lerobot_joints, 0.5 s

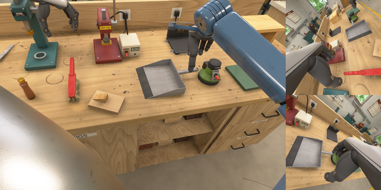R joints 75 29 -69 101 49 -83 45, 793 -35 234, 3 -9 -100, 94 34 -1, 95, tips 21 8 177, 30 124 178, 6 125 178, -18 125 173, -39 130 154. L joints 5 63 20 118 73 -85 -4, 601 532 263, 5 6 -100, -92 38 -2, 94, tips 22 -9 177, 30 -124 178, 6 -124 178, -18 -125 173, -39 -130 154. Torso joints 461. Camera 127 -165 706, 59 31 -75, 53 -85 6
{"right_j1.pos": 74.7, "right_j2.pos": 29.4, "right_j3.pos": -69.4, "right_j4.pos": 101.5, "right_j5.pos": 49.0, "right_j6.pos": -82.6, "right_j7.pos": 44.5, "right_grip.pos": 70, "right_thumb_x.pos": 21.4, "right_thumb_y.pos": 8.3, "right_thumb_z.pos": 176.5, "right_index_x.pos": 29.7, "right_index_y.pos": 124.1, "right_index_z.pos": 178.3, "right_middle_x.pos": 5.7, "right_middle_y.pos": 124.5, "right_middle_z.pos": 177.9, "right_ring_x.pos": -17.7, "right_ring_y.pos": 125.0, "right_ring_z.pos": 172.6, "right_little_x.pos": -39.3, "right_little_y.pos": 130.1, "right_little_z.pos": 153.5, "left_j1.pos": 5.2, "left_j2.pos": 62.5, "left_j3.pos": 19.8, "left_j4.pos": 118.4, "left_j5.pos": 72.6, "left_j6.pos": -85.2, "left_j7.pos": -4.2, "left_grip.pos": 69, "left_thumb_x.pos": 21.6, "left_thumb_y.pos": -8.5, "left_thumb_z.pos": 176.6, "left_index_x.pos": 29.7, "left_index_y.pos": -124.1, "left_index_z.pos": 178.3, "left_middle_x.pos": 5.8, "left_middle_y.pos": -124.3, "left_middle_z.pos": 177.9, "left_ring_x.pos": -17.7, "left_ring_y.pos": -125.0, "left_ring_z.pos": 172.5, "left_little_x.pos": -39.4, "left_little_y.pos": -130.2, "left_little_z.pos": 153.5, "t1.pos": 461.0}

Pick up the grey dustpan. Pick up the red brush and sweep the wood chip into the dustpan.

{"right_j1.pos": 73.1, "right_j2.pos": 22.5, "right_j3.pos": -71.8, "right_j4.pos": 81.8, "right_j5.pos": 52.7, "right_j6.pos": -65.1, "right_j7.pos": 17.5, "right_grip.pos": 50, "right_thumb_x.pos": 21.4, "right_thumb_y.pos": 26.5, "right_thumb_z.pos": 175.6, "right_index_x.pos": 29.7, "right_index_y.pos": 109.7, "right_index_z.pos": 177.3, "right_middle_x.pos": 5.8, "right_middle_y.pos": 112.1, "right_middle_z.pos": 177.0, "right_ring_x.pos": -17.6, "right_ring_y.pos": 109.8, "right_ring_z.pos": 172.7, "right_little_x.pos": -39.1, "right_little_y.pos": 112.0, "right_little_z.pos": 155.1, "left_j1.pos": -3.7, "left_j2.pos": 57.0, "left_j3.pos": 20.4, "left_j4.pos": 117.6, "left_j5.pos": 76.4, "left_j6.pos": -80.5, "left_j7.pos": -28.0, "left_grip.pos": 49, "left_thumb_x.pos": 21.5, "left_thumb_y.pos": -20.6, "left_thumb_z.pos": 176.6, "left_index_x.pos": 29.7, "left_index_y.pos": -109.5, "left_index_z.pos": 178.3, "left_middle_x.pos": 5.8, "left_middle_y.pos": -108.8, "left_middle_z.pos": 177.9, "left_ring_x.pos": -17.6, "left_ring_y.pos": -109.5, "left_ring_z.pos": 172.5, "left_little_x.pos": -39.2, "left_little_y.pos": -112.2, "left_little_z.pos": 154.7, "t1.pos": 460.9}
